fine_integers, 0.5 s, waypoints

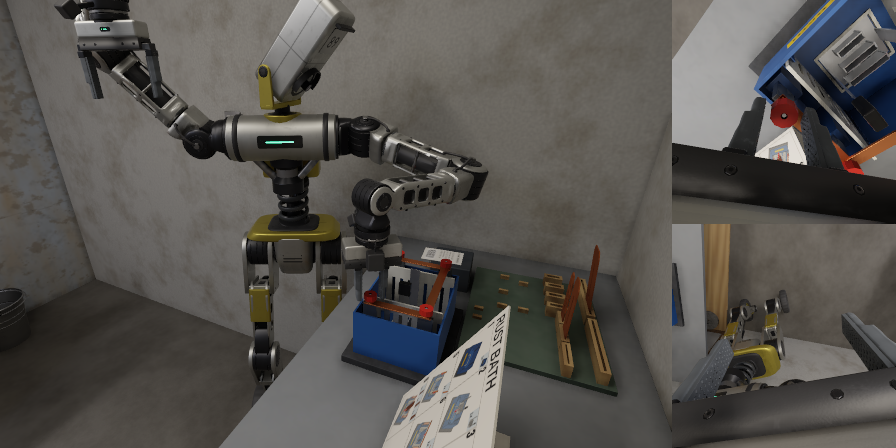R 314 -255 564, 0 0 -100, 0 -100 0, 110. L 420 221 171, 0 0 -100, -15 99 0, 37. Base. Camera 1059 177 601, -92 -4 -39, -3 100 -2
31355,-25489,56420,-31415,27,-13,11000,42049,22105,17091,2339,-31322,20,3690,0,0,0

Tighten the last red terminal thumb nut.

31354,-25491,56422,-31413,27,-15,11000,42038,22118,17079,19364,-24734,38,3690,-1,3,0
